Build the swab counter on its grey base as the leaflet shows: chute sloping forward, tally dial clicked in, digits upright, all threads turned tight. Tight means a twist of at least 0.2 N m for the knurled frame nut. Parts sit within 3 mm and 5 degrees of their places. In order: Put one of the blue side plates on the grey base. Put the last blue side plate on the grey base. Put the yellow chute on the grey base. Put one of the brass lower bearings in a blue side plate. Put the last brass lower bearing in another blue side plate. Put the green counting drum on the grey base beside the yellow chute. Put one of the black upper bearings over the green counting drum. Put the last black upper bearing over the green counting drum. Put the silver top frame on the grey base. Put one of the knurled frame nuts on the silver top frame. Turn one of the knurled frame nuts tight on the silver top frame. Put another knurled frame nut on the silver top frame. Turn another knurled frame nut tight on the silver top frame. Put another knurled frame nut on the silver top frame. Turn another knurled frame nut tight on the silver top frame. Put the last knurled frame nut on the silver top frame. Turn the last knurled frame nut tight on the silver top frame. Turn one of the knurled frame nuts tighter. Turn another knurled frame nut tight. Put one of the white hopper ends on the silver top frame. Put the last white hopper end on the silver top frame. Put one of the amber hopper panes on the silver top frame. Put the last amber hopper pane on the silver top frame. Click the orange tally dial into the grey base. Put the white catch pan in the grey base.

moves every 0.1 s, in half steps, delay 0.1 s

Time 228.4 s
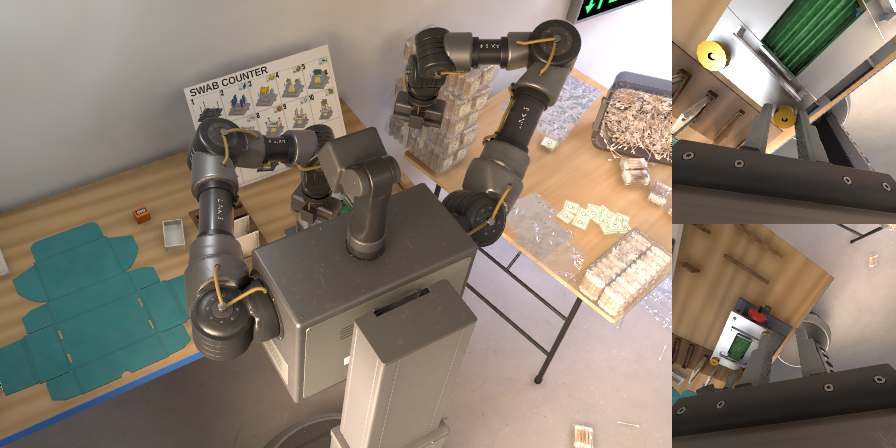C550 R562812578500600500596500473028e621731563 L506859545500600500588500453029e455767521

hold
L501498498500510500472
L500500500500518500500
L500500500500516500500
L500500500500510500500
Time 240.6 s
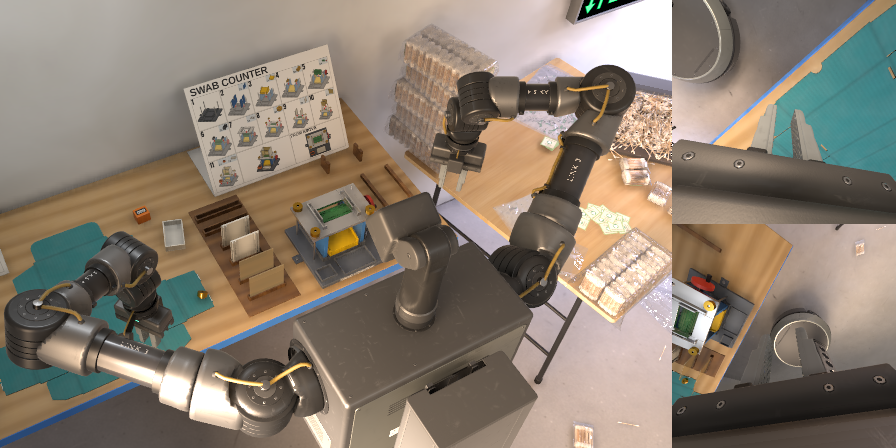C550 R581812544500600500596500473028e639731530 L419859467500600500409500542020e393768417

L500500500
hold
B501500496
B503500486
B506500471
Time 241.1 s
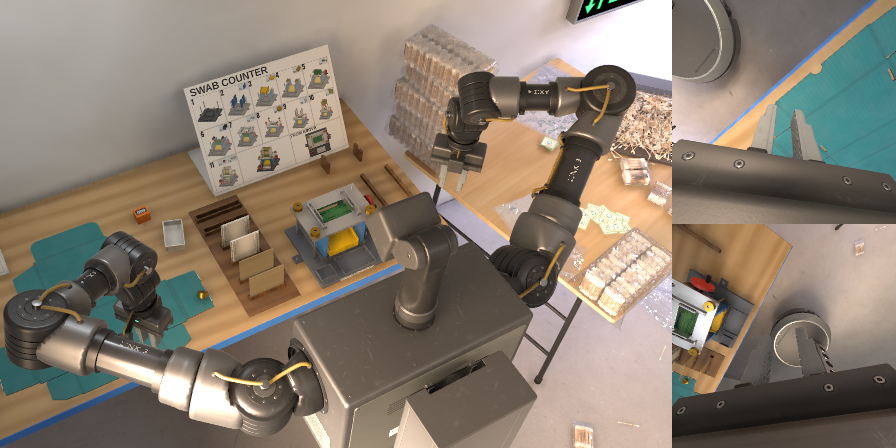C550 R582812544500600501596500472028e641731529 L419859469500600500410500543020e393768419

R503502502 L502500504 B510500455
B513499442
R505502503 L504500505 B514499434
B515499429
L502498501 B516499428
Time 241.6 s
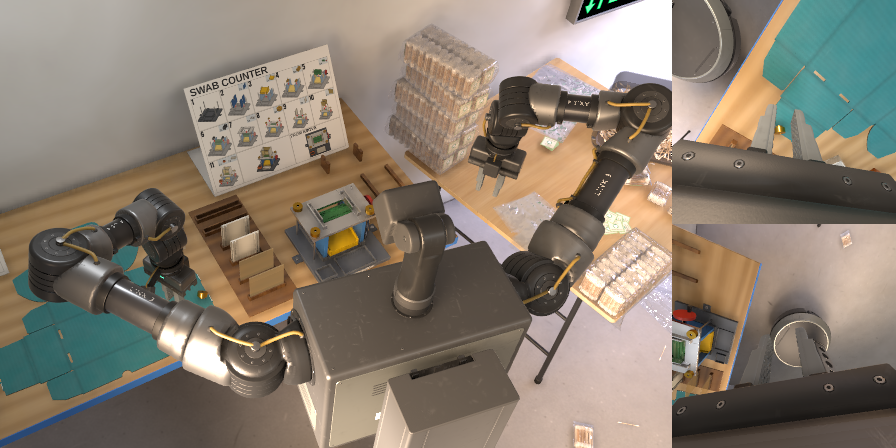C550 R608813541500600500588500452028e662732513 L432860502500600500421500561020e396768459

B516499428
B515499434
L500500500 B512499444
B510499456
L496500495 B506500470
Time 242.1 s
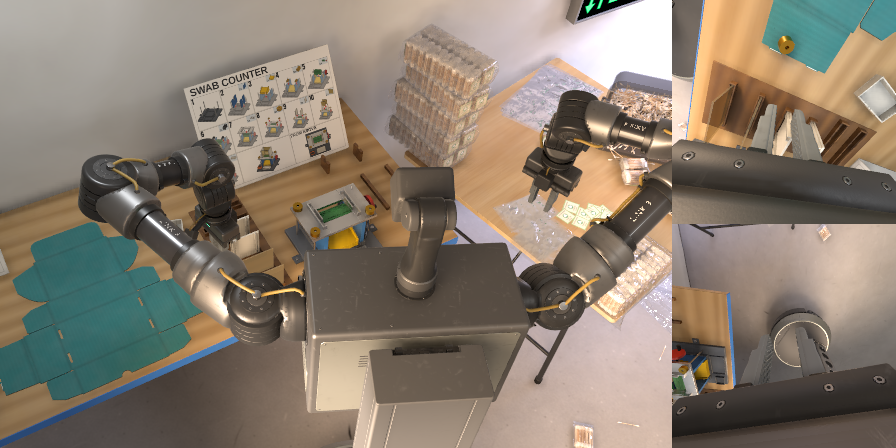C550 R633813531500600500575500434028e679732492 L454859533500600500437500577020e409768499

R497498498 B503500486
R494498499 L494500494500500500500
hold
hold
R502500501 L502500501
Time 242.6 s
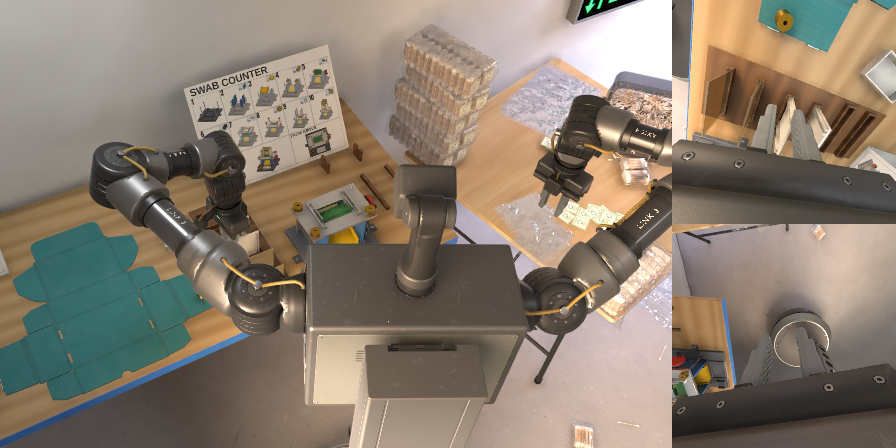C550 R635812529501600500573500432028e681731490 L455859535500600500439500579020e410768503

hold
hold
hold
L492508493492490502521e508492509
L486516485482480504500e518490517
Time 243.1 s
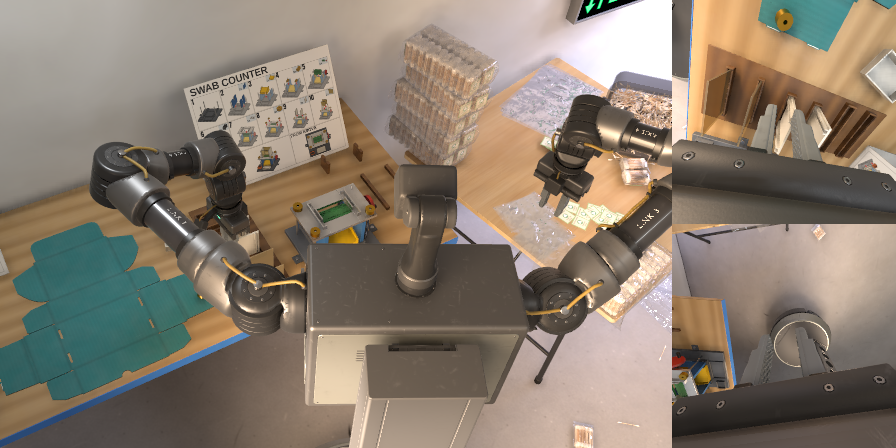C550 R635812529501600500573500432028e681731490 L455860535500600498437501578020e411767503

L478526478470468508500e528496527
L472532473464460511500e536504534
L468532471459456516500e543508541
L468530471460456518500e549516544
L469532469459458523500e556524548
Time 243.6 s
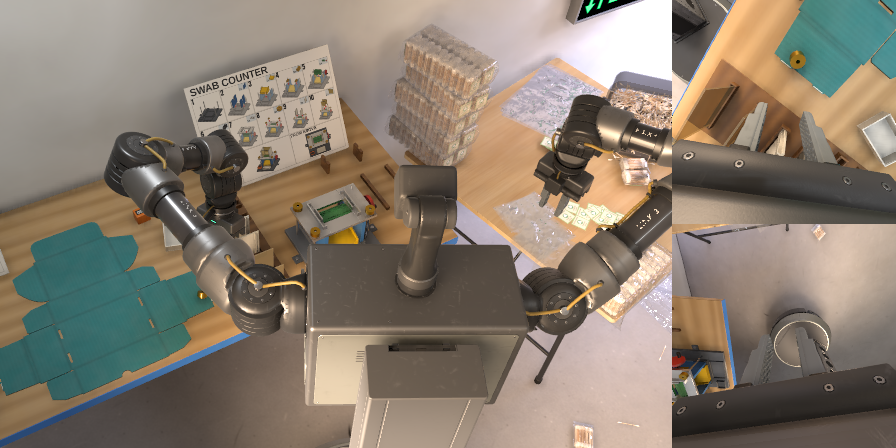C550 R635812529500600500573500432028e680732490 L448867528495594467415513551041e419768512

L472530468460458526500e562524549
L471532470464462528500
L473530471469468526500e556536539
L475530474475476523500e549536530
L481526480484484516500e536530523
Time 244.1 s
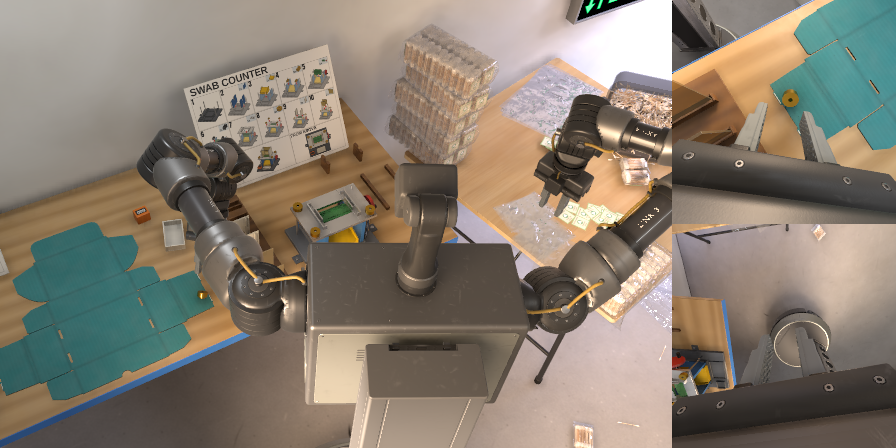C550 R635812530500600500573500432028e681731490 L442875521491579439402504520041e433776522

L488518489491492508500e519524511
Le508506507
L499502497
hold
hold
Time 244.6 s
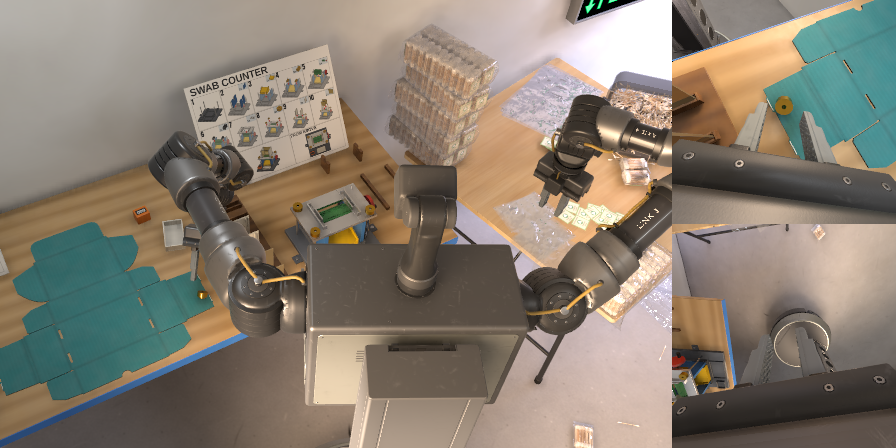C550 R635812529500600500573500432028e680732490 L440877519490576436401501516041e436779523

L497516489
L494532478
L494534474
L496526482
L498516487
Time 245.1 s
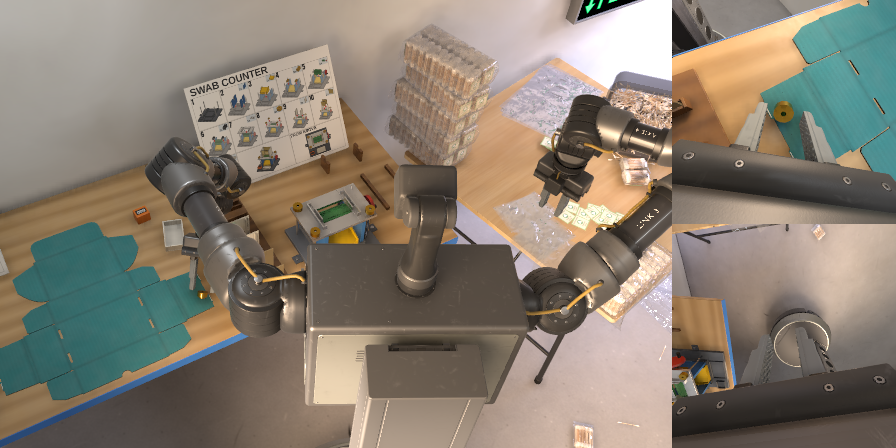C550 R635812529500600500573500432028e680732490 L439883515490576436401501516041e434783522

L499510493
hold
L501502498
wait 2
L500500500500500500460
hold
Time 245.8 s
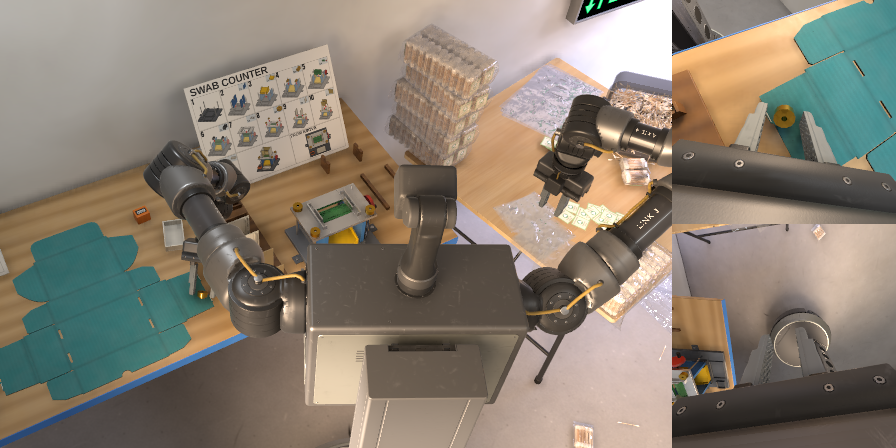C550 R635812529500600500573500432028e680732490 L439884514490576436401501516041e433784521

hold
hold
hold
hold
L498498499
L498492499
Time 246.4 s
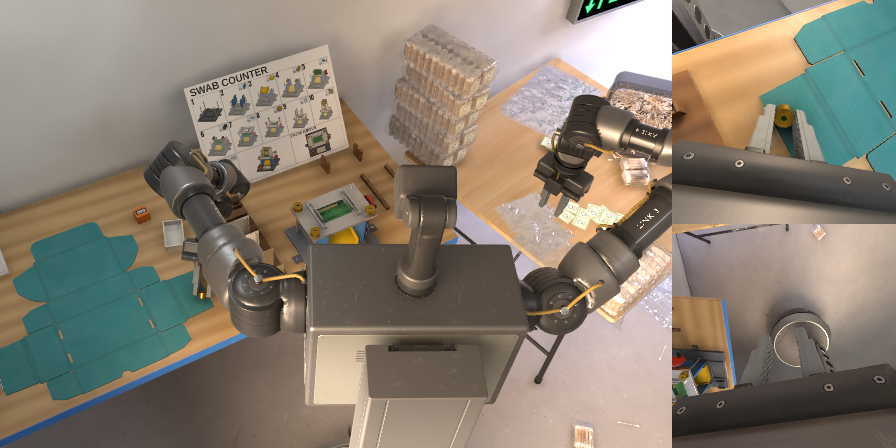C550 R635812529500600500573500432028e680732490 L439884514490576436401501516022e433784521

L497488501510500499500
L500486504530500496500
L499486506545500493500
L501486507556500490500e387466411
L500488509560500488500e387484395
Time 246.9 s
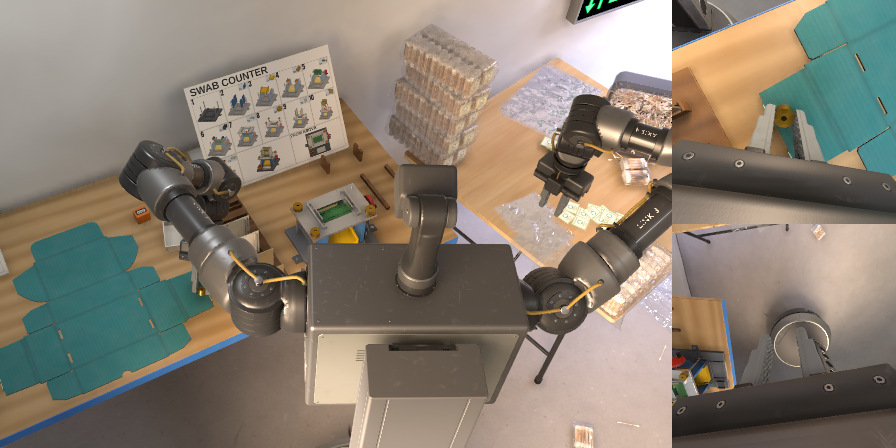C550 R635812529500600500573500432028e680732490 L439881515493590458401500517022e417776510

L501490510561500489500e396502388
L500492509554500489500e418508398
L501494507543500492500
L500496504528500495500
hold
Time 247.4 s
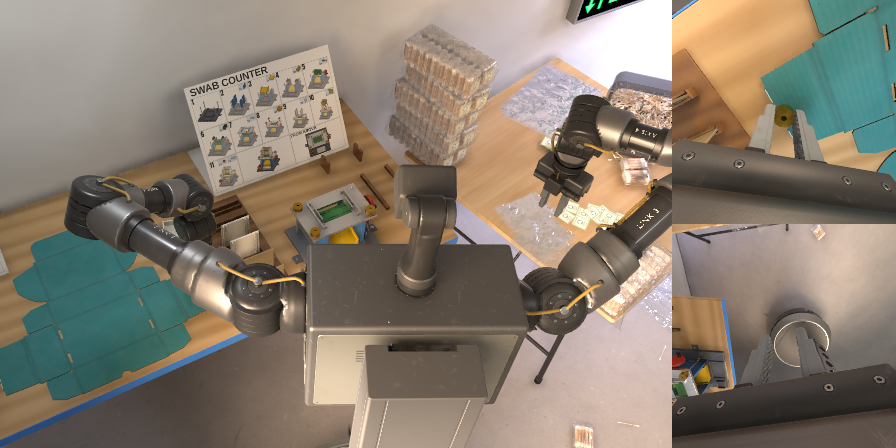C550 R635812529500600500573500432028e681731490 L439879517500600498401500517022e399777488

hold
hold
L500500500
L498498503
L492490526500496500500
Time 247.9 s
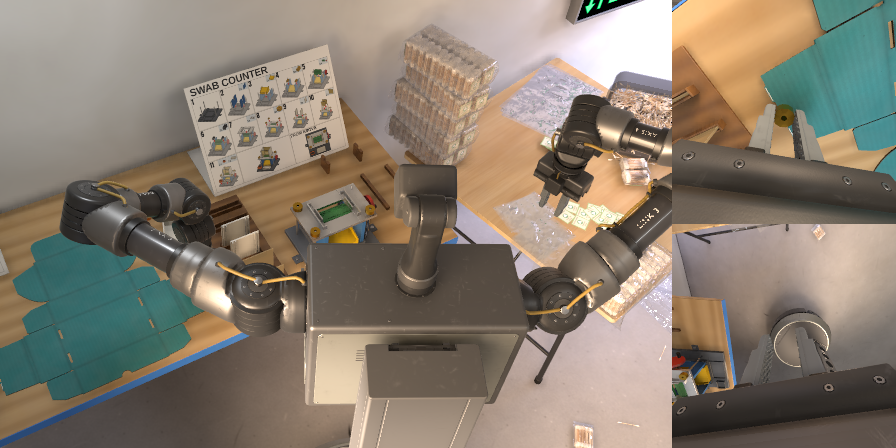C550 R635812529500600500573500432028e680731490 L439879518500600499401500517022e398777487

L484480553501494498500
L477470581500492500500
L473462600500490500500
L482458612500488500500e537476553
L496458613502486501500e548474562
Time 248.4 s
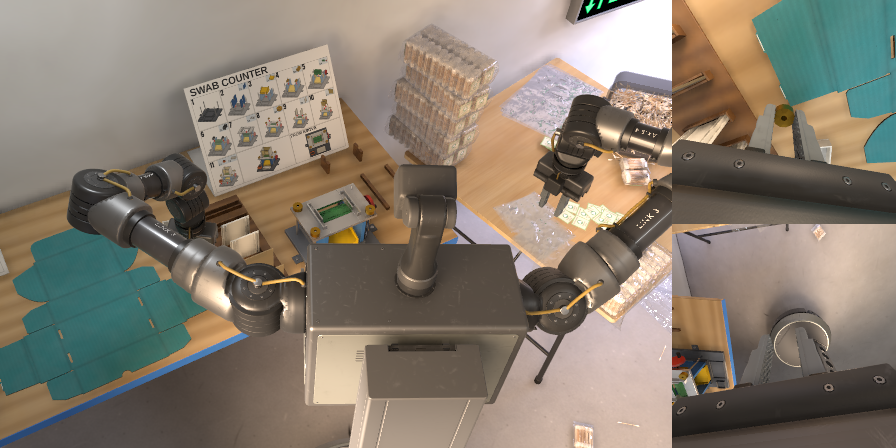C550 R635812529501600500573500432028e680731490 L434872537501600499400501509022e403773494

L520458610501488503500e561476574
L539460605501488503500e571480577
L563462600500488500500
L575468591500488500500
L586468579502488501500
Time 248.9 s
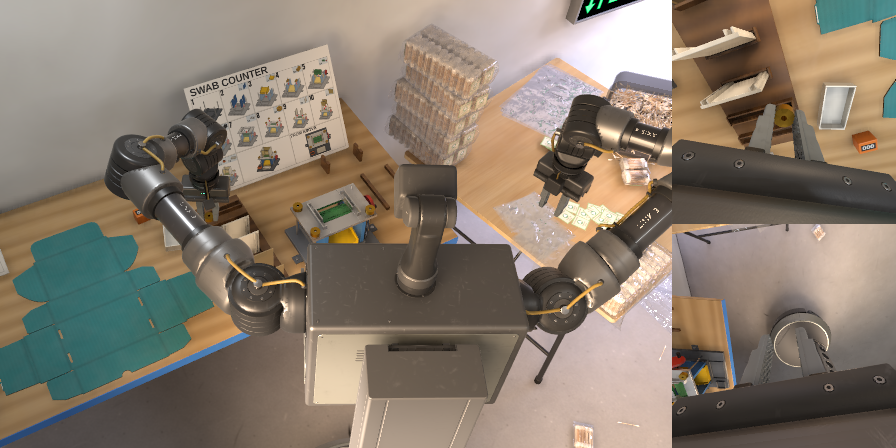C550 R635812529501600500573500432028e680731490 L444863563500600499400500498022e421769513

L593466571502488501500
L602466560500490500500
L608468552500490500500e594486549
L613470544500490500500e597486544
L612470541502490501500e598486538
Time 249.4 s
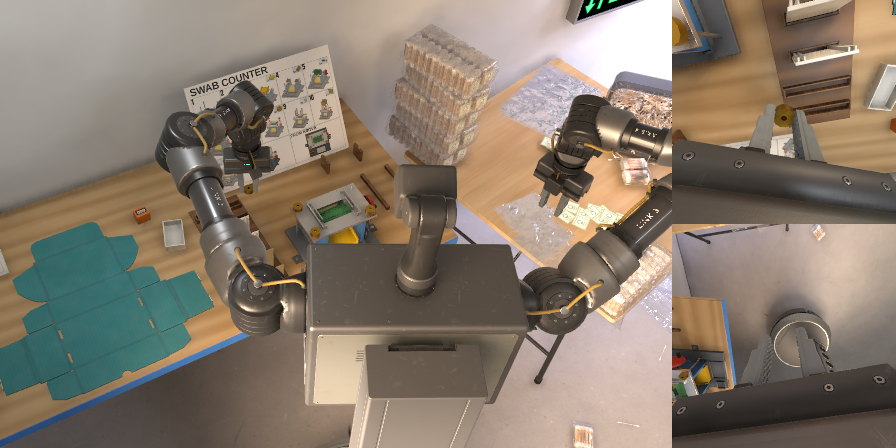C550 R635812529501600500573500432028e680732490 L470855578500600499401500489022e444766526

L613470536502490501500
L615472533500490500500e609486527
L619476526501490498500e610484521
L621480518501492498500e613490516
L621488506500492500500e605500509
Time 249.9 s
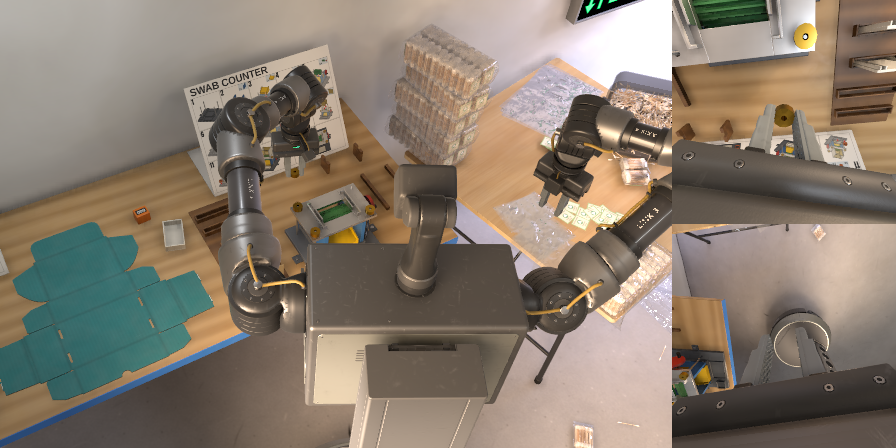C550 R635812530501600500573500432028e680731490 L499848585500600500402500480022e471763533

L619492497500492500500
L616498490500494500500
L606500487502494501500
L586500487
L561498491501496498500
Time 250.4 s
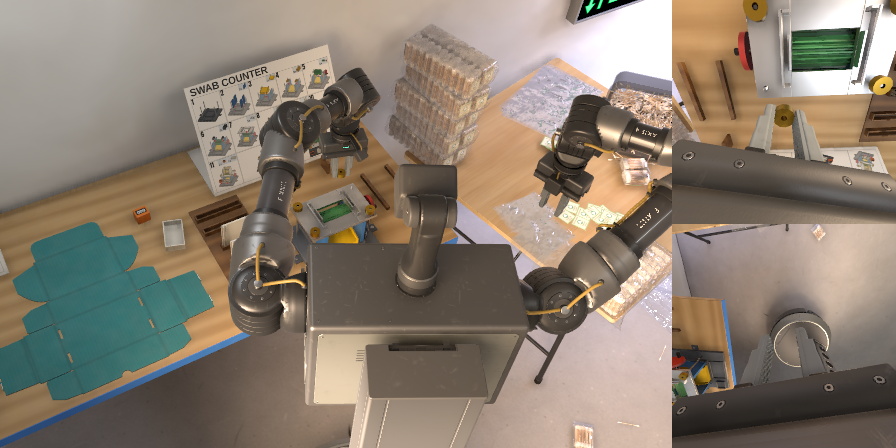C550 R635812529500600500573500432028e680731490 L526848584500600500403500475022e494765533

L530498496
L510500499
hold
hold
hold
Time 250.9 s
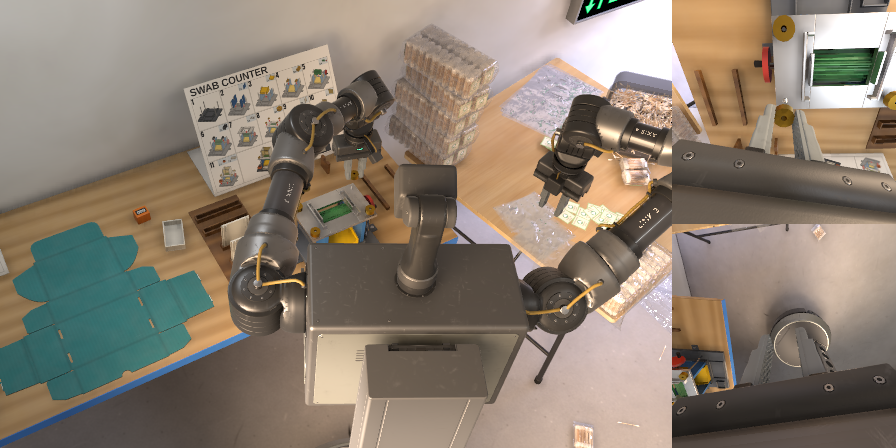C550 R635812530500600500573500432028e680731490 L530848583501600500403501474022e497766532

L498516499502500501500
L496532500
L496536500502500501500
L497526501
L500516500
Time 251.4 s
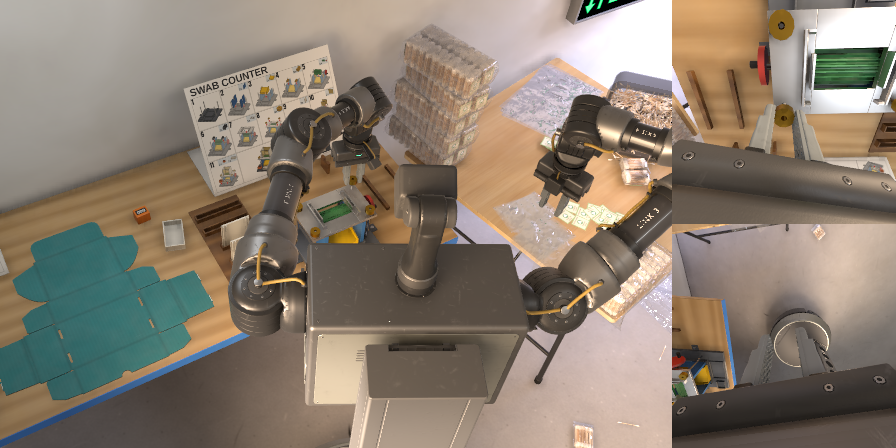C550 R635812530500600500573500432028e681731490 L529853583500600501403500474022e496769533

L501510498
L500508500
L500506500
L500508500
L500508500
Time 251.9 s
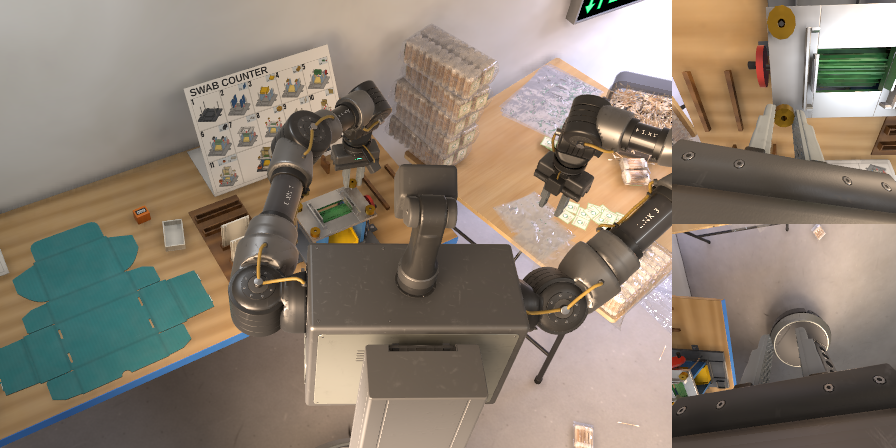C550 R635812529500600500573500432028e680731490 L529855583500600501403500474022e496771533

L501512498
L501512498500508500500
L501510498500546500500
L501506498500590500500e498480499
L501506498500616500500
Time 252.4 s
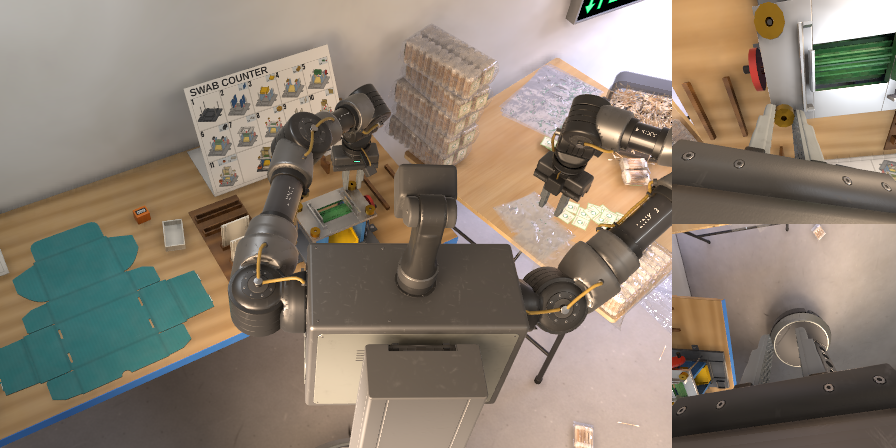C550 R635812529500600500573500432028e680731490 L529858583500600501400500503022e496770533

L501506498500622500500
L501506498500622500500
L501506498499624502500e503492499
L501506498499622502500e504504500
L501506498497622501500e506510501
